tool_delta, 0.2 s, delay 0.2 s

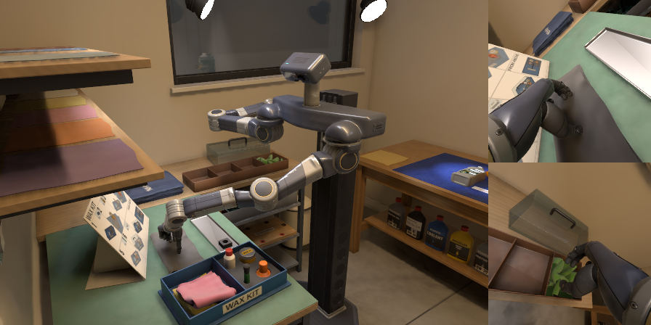R 82 571 1893, 0 100 0, -27 0 96, 36, tips 15 21 124, 24 72 125, 6 72 125, -10 40 66, -21 39 59. L -286 758 1129, -2 100 2, 47 3 -88, 66, tips 15 -6 124, 24 -87 126, 6 -87 125, -10 -40 66, -21 -39 60. Base. Camera 1576, -1 35 94, 100 3 0

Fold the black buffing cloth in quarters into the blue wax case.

R500500500500500500499t500500500i500500500m500500500r500500500l500500500 L500501503500500500497t500495500i500504500m500504500r500500500l500500500 B500500500
